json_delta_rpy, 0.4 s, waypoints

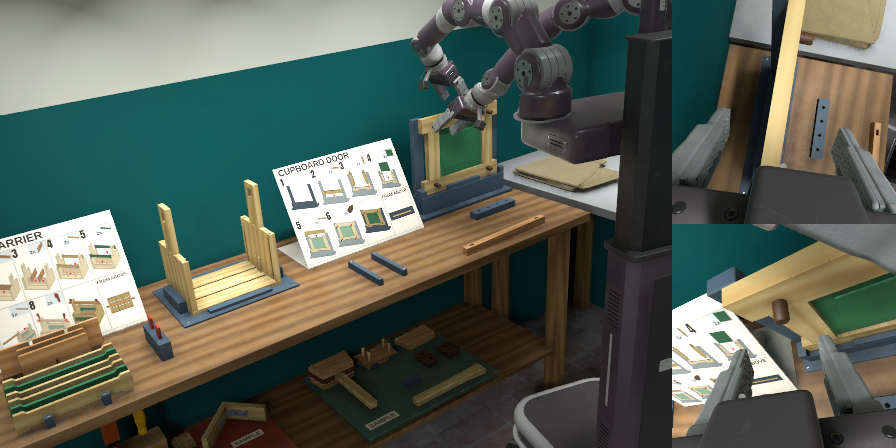R 529 215 295, 62 42 -66, 25 -91 -34, 61. L 615 134 363, 15 -52 -84, -97 -26 -1, 94. Base. Camera -1279 1091 832, 89 -25 -38, -30 -95 -9

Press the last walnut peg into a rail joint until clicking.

{"right": {"position": {"x": -94.9, "y": -1.3, "z": 0.0}, "rotation": {"roll": 0.3, "pitch": 0.0, "yaw": -0.4}, "grip": 1.00}, "left": {"position": {"x": -29.8, "y": 104.0, "z": 0.0}, "rotation": {"roll": -0.5, "pitch": 0.1, "yaw": 0.6}}, "base": {"forward": 0.1, "left": -0.3, "turn_left": 0.0}}
